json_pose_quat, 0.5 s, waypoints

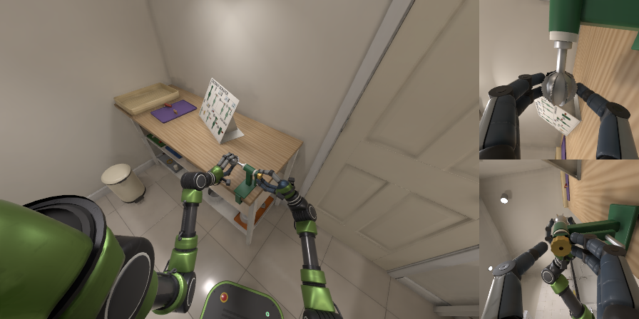R 559 53 989, 39 92 0, -3 2 -100, 34, tips 0 -26 145, 12 26 146, -12 25 146. L 618 202 983, 92 -40 1, 1 0 -100, 43, tips 0 31 145, 12 -29 146, -12 -28 146. Base. Head 16 46. Camera 111 24 1550, 67 19 -72, 28 -96 0
{"right": {"position": [0.559, 0.053, 0.989], "rotation": [0.697, -0.689, 0.153, -0.127], "gripper": 0.034, "thumb": [0.000, -0.026, 0.145], "index": [0.012, 0.026, 0.146], "middle": [-0.012, 0.025, 0.146]}, "left": {"position": [0.618, 0.202, 0.983], "rotation": [0.388, -0.385, 0.590, -0.595], "gripper": 0.043, "thumb": [0.000, 0.031, 0.145], "index": [0.012, -0.029, 0.146], "middle": [-0.012, -0.028, 0.146]}, "base": [0.000, 0.000, 0.000], "head": [0.280, 0.802]}

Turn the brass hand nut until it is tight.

{"right": {"position": [0.557, 0.053, 0.987], "rotation": [0.501, -0.647, -0.277, -0.503], "gripper": 0.035, "middle": [-0.012, 0.026, 0.146]}, "left": {"position": [0.617, 0.201, 0.984], "rotation": [0.386, -0.386, 0.589, -0.596], "gripper": 0.028, "thumb": [0.000, 0.007, 0.137], "index": [0.012, -0.009, 0.140], "middle": [-0.012, -0.008, 0.140]}, "head": [0.279, 0.801]}
